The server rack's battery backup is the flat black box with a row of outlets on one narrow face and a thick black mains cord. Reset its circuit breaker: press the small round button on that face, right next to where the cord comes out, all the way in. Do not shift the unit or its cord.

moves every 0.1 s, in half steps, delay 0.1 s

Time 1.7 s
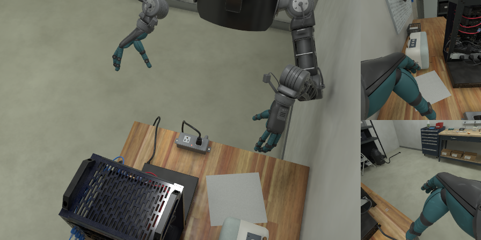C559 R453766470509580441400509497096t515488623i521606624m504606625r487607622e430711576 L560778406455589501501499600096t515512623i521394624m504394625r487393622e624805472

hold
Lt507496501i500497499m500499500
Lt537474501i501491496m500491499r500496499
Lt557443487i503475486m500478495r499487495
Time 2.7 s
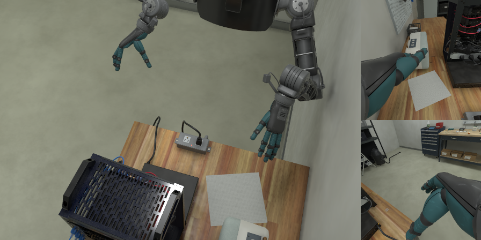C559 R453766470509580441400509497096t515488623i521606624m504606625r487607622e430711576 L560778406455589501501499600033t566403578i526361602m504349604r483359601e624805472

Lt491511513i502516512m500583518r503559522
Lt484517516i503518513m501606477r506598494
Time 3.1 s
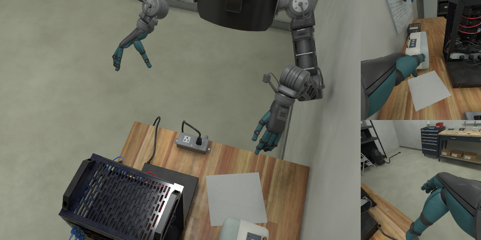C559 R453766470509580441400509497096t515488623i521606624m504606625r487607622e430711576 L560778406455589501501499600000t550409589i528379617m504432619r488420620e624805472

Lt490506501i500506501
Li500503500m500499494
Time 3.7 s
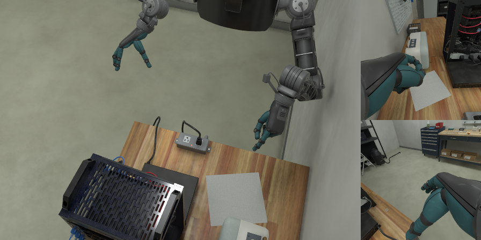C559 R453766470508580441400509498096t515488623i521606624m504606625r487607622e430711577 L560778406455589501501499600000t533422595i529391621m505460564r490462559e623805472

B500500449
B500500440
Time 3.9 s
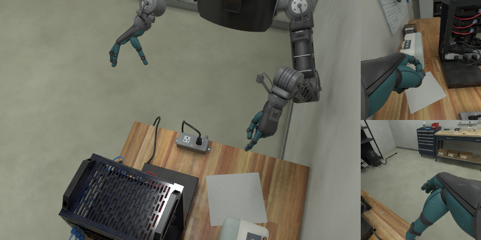C559 R450766474506580441400509501096t515488623i521606624m504606625r487607622e430711583 L554778406455589503505499600000t533422595i529390621m505459564r490462559e618805468

B500500439
B500500445
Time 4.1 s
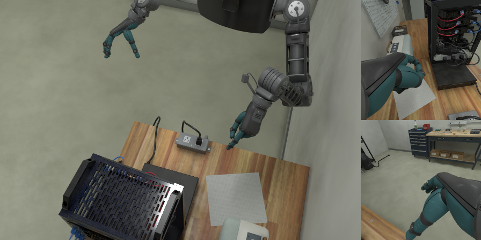C559 R442766483501580440401509509096t515488623i521606624m504606625r487607622e432711595 L541778407455589507513499599000t533422594i529390621m505459564r490462559e609805463

B500500458
B500500476
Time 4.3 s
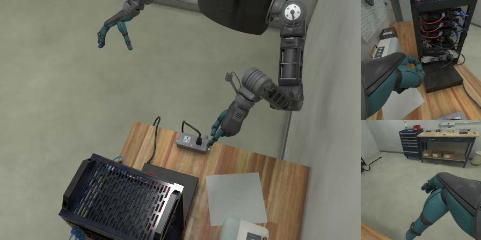C559 R433766496495580440402509520096t515488623i521606624m504606625r487607622e435711605 L523778410456589512524499597000t533422594i529390621m505459564r490462559e600805459

hold
hold
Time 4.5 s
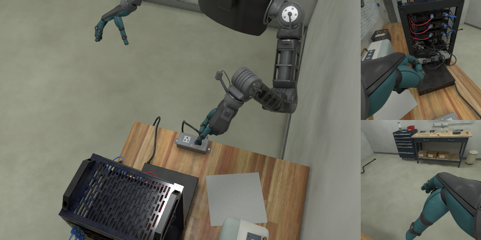C559 R430766502492580441403509524096t515488623i521606624m504606625r487607622e437711611 L516778412457589513528499596000t533422594i529390621m505459564r490462559e595805457

hold
hold
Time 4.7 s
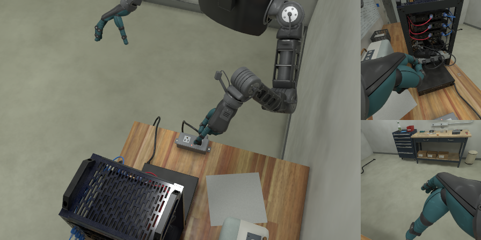C559 R430766502492580441403509524096t515488623i521606624m504606625r487607622e437711611 L516778412457589513528499596000t533422594i529390621m505459564r490462559e595805457

hold
L489508508503488501500
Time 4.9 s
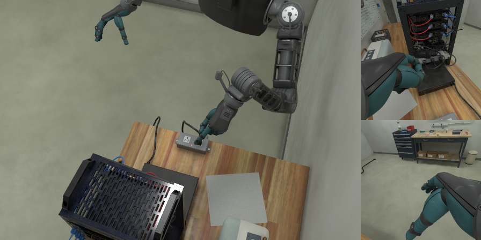C559 R431766502492580441403509524096t515488623i521606624m504606625r487607622e437711610 L516778411457589513528499596000t533422594i529390621m505459564r490462559e595805457

L476516519505474504500
L465522528508464507500
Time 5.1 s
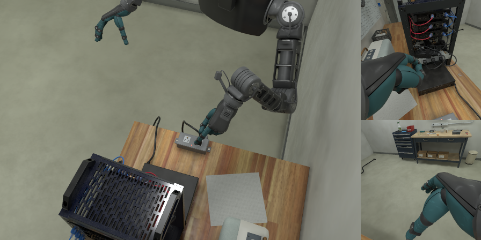C559 R431766502492580441403509524096t515488623i521606624m504606625r487607622e437711610 L516778411456589513527499596000t533422594i529390621m505459564r490462559e594806458

L459526530511458508500
L455526530515452510500
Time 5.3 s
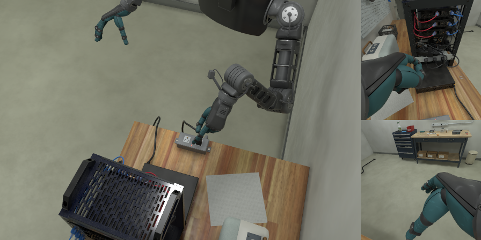C559 R431766502492580441403509524096t515488623i521606624m504606625r487607622e437711610 L512781415452587509512496599000t533422594i529390621m505459564r490462559e591808460

L451528532515450512500
L450528533515450512500e458504515
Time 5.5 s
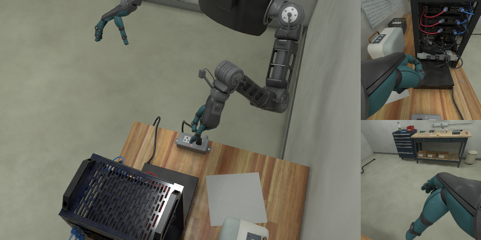C559 R431766502492580441403509524096t515488623i521606624m504606625r487607622e437711610 L507784418448585505494491599000t533422594i529390621m505459564r490462559e586810462

L451526531516450514500e470490502
L452524525518450518500e472484499
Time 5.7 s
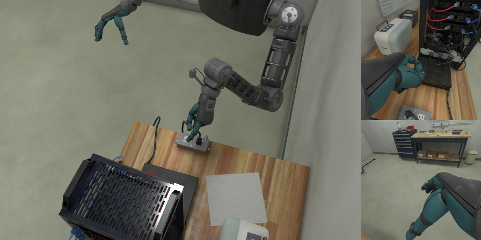C559 R430766502492580441403508524096t515488623i521606624m504606625r487607622e437711610 L501787422443582499476484596000t533422594i529390621m505459564r490462559e582811464

L451526523521450518500e470484502
L453526522521452518500e468484503
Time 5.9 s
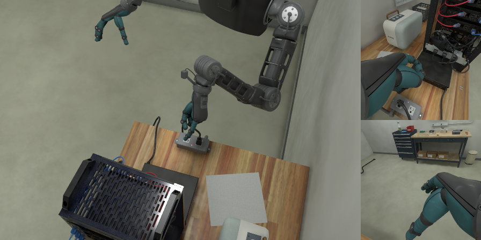C559 R431766502492580441403509524096t515488623i521606624m504606625r487607622e437711610 L496790424439579494460476589000t533422594i529390621m505459564r490462559e579809464

L455526522522454520500e469488505
L458526520523456522500e471490506
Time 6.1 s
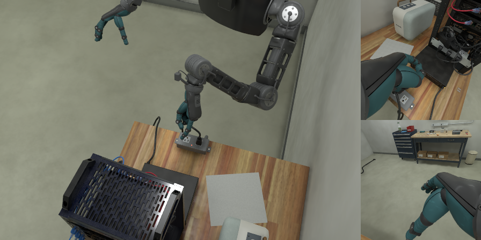C559 R430766502492580441403508524096t515488623i521606624m504606625r487607622e437711610 L490792426435575488447466578000t533422594i529390621m505459564r490462559e575808465

L457528518524456524500e472490508
L456532514525456525500e475494509
